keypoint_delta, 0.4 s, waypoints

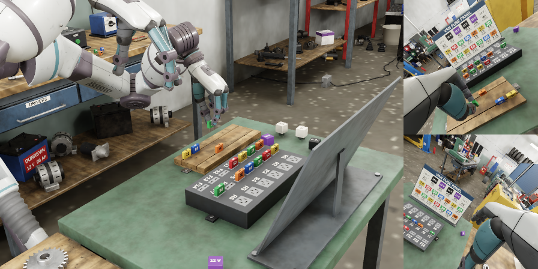R -122 255 851, 0 100 0, 81 0 -59, 119, tips 21 -14 152, 30 130 154, 6 130 155. L 5 521 1240, 0 100 0, -80 0 61, 0, tips 21 -47 152, 25 -70 155, 8 -54 84. Base. Camera 620, -2 42 91, 100 5 0

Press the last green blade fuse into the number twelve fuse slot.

R500500499501501501501501501 L509480414500500497501500499t502485495i502515494m500499496 B500500500
